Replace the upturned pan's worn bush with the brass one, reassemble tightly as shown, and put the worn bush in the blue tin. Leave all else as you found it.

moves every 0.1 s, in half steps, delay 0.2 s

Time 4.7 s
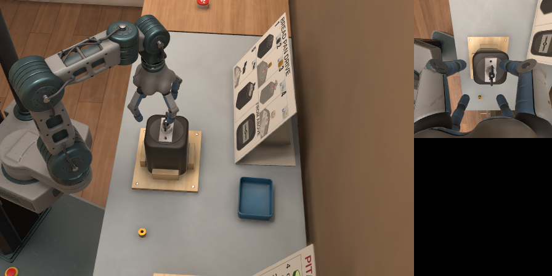C553 R465779493500600500567500426100t500440658i559500658m500559658r441500658e407714448

R497542494
R525526481
R544510475
R555502489
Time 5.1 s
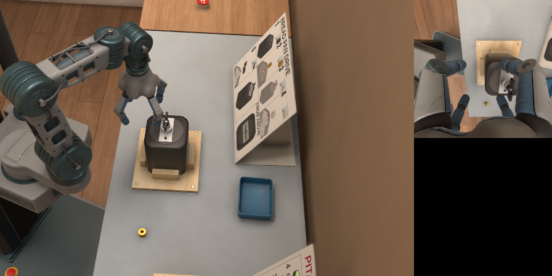C553 R462789494500600500568500426100t500440658i559500658m500559658r441500658e407713447

R555500510
R547500534
R530498549m500502500
R507498556
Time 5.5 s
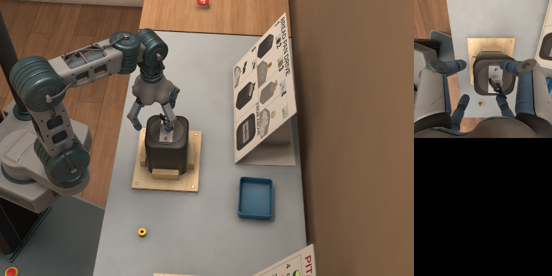C553 R472789494500600500567500426099t500440658i559500658m500558658r441500658e415713453

R484500554
R464500544
R450500526
R443498501m500497500
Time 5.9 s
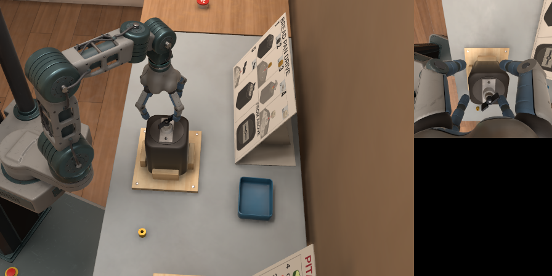C553 R472789505500600500567500426103t500440658i559500658m500562658r441500658e417713458

R445498480m500496499
R460500461m500496499
R478500447m500496499
R503500442m500498500
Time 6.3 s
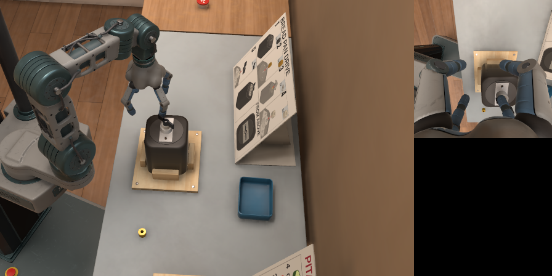C553 R461788504501600500568499427101t500440658i559500658m500560657r441500658e410713451

R524500446
R544500463m500502501
R553500482m500504501
R556500505m500505501
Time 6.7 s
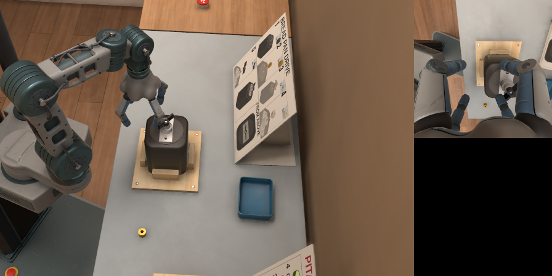C553 R464788492500600500568500426095t500440658i559500658m500555657r441500658e408713448

R550500527m500505500
R532500549m500505500
R513500559
R488498555
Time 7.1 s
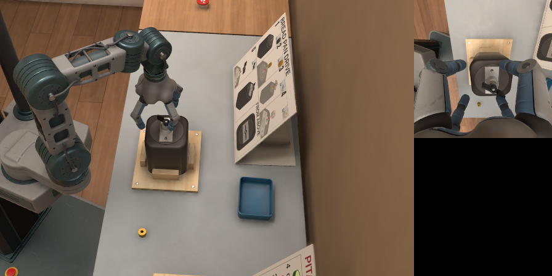C553 R473788495500600500567500426100t500440658i559500658m500559658r441500658e416713455

R468498547
R450500528m500497500
R445500509m500496500
R446500484m500495500
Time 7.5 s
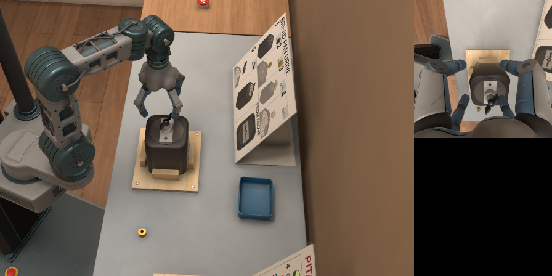C553 R470788506500600500567500426104t500440658i559500658m500564657r441500658e416713458

R454498464m500494500
R474498450
R495500444m500497500
R520500447
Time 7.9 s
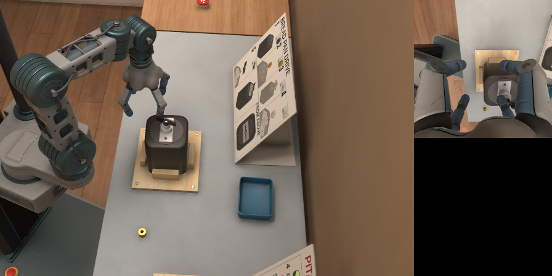C553 R460788502501600500568499427099t500440658i559500658m500559657r441500658e409714449

R538500456m500501500
R553500478m500503500
R557500499m500504500
R552500525m500505500
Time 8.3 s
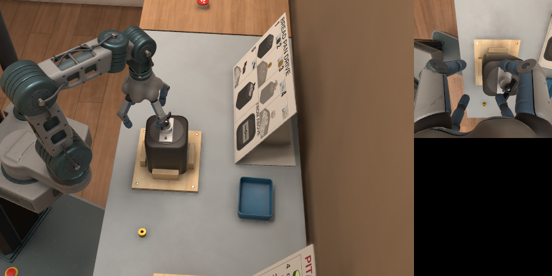C553 R464788492500600500568500426095t500440658i559500658m500555657r441500658e409713449

R539500543m500505500
R517500556m500504500
R495500558m500502500
R473498548
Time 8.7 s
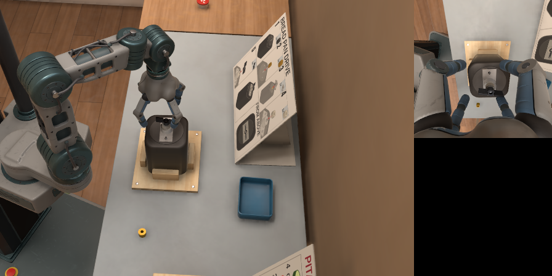C553 R474788498500600500567500426101t500440658i559500658m500561657r441500658e417713457

R456498535m500498500
R445498513m500497500
R443500491m500496500
R453500468m500495500
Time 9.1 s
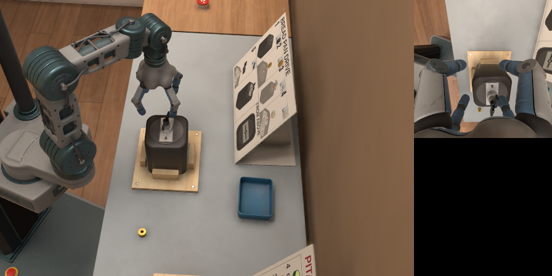C553 R468788507500600500567499426104t500440658i559500658m500564657r441500658e414713457

R468500451m500495500
R491500443m500496500
R512500445
R534500455
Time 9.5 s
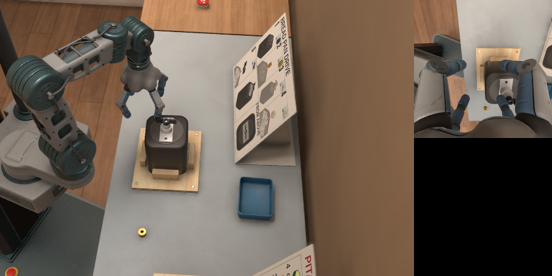C553 R459788498501600500568500427098t500440658i559500658m500557657r441500658e407714448

R552498472m500502501
R558500495m500504501
R554500518
R541500541m500505500
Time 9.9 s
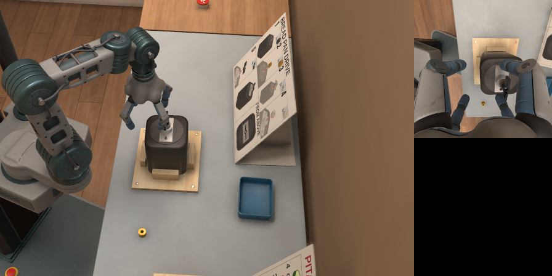C553 R468788492500600500567500426096t500440658i559500658m500556658r441500658e410713451

R523500555e539502531
R499500557
R477500551
R459498539
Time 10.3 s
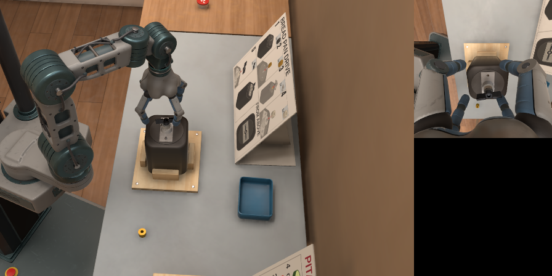C553 R474788502500600500567500426103t500440658i559500658m500562658r441500658e418713457

R447498520
R444498493m500496500
R448500471
R465500454m500495499
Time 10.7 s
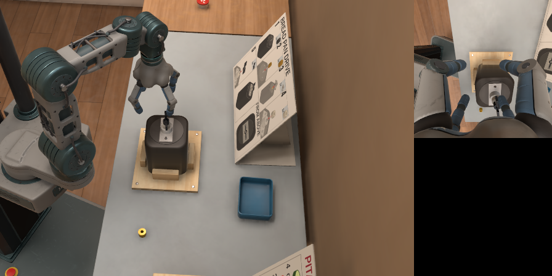C553 R464788506501600500568499426103t500440658i559500658m500563658r441500658e413713455

R485500444
R510500445
R531500451
R549500468
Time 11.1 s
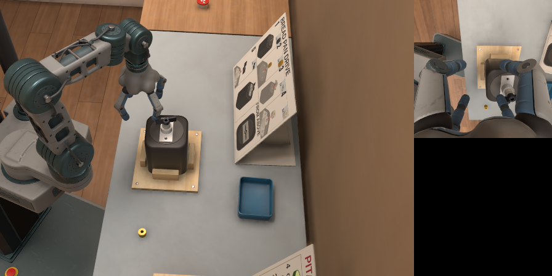C553 R460788496501600500568500427097t500440658i559500658m500556657r441500658e407714447

R557500489m500503501
R554500516m500504501
R545500532
R525500526m500501500
